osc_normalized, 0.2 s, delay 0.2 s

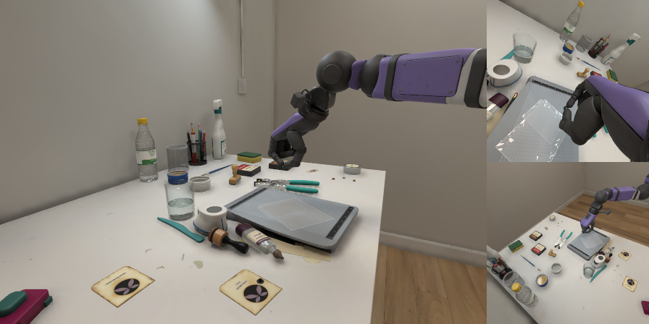R 470 -311 115, -3 11 -99, 91 -41 -7, 0, tips 18 37 104, 19 56 103, 7 33 78, -8 30 70, -17 31 62. Base. Camera 265 248 282, 48 -84 -25, -87 -49 -2

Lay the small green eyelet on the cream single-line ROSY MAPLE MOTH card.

[0.109, 0.250, 0.002, 0.001, 0.000, 0.010, 1.00, 0.000, 0.000, 0.000, 0.000, 0.000, 0.000, 0.000, 0.000, 0.000, 0.000, 0.000, 0.000, 0.000, 0.000, 0.000, 0.000, 0.002, 0.000]
